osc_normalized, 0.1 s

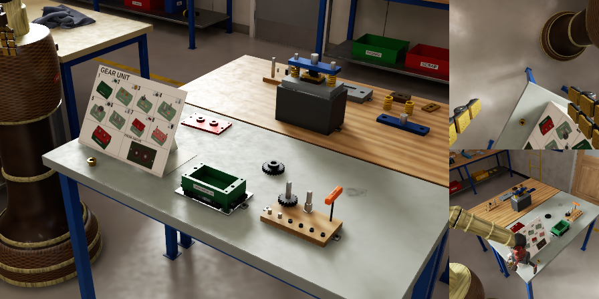R 236 -467 357, 0 0 -100, 0 100 0, 132. Base. Camera 1154 -2019 981, -10 86 -50, 99 12 0

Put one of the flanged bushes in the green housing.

[0.001, -0.002, 0.003, 0.001, 0.000, 0.000, -1.00, 0.000, 0.000, 0.000]
